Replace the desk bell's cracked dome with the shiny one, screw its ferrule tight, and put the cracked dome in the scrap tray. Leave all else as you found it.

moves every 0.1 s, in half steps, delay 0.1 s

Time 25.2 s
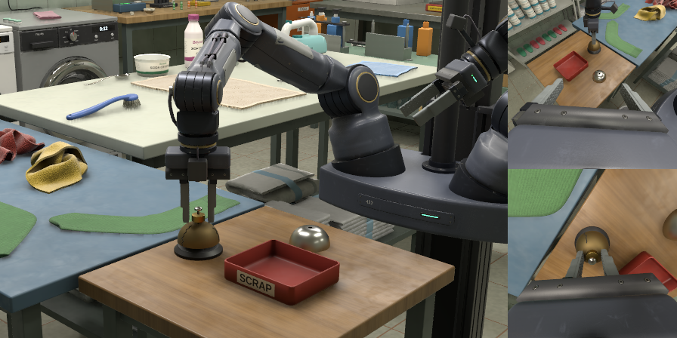C517 R477632589500600500598500482033e491557665 L568584594421561493500511599110e675520640

R500498500500612500500e510490492
R502498500500614500500
R502500502500614500500
R502498502500612500500
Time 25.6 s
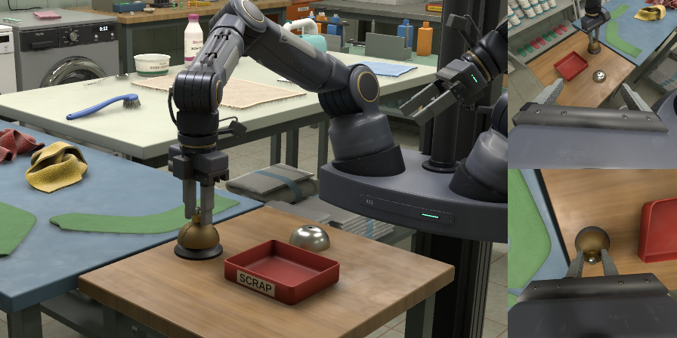C517 R477632589500600500554500416033e494554663 L568584594421561493500511599110e675520640

R500498502500614500500e514490492
R500498500500614500500
R500500502500612500500
R502498500500610502500
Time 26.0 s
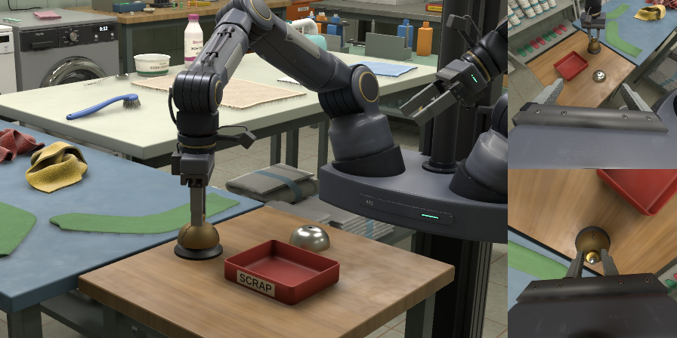C517 R477632589500600500474500404033e498551661 L568584594421561493500511599110e675520640

R502498502500612500500e514488492
R502498502498612500500
R500498502500614500500
R502498502500614500500e516492489
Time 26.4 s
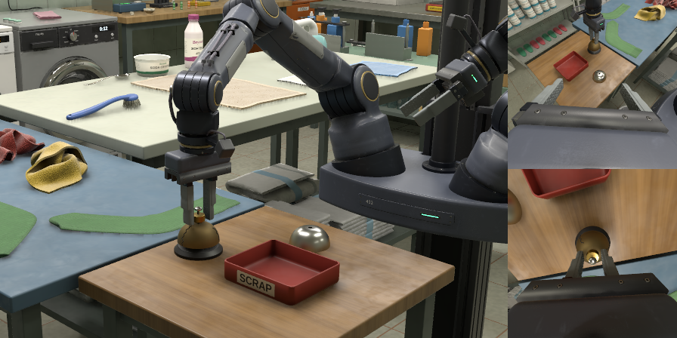C517 R477632589500600500411500454033e502548659 L568584594421561493500511599110e675520640

R500498500500604502500
R500498502500566502500
R502498502500524500500
hold
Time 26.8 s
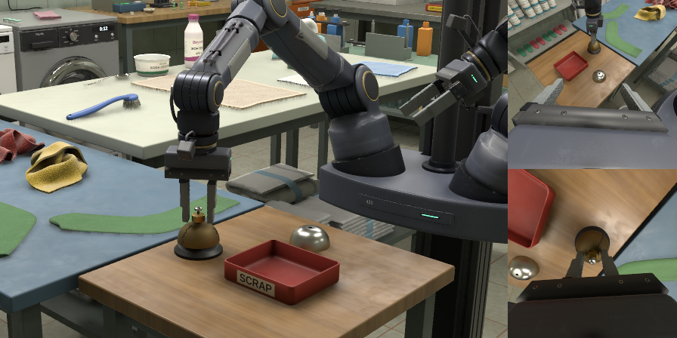C517 R477632589500600500401500513033e504547658 L568584594421561493500511599110e675520640

R500500502500500500479
hold
hold
hold
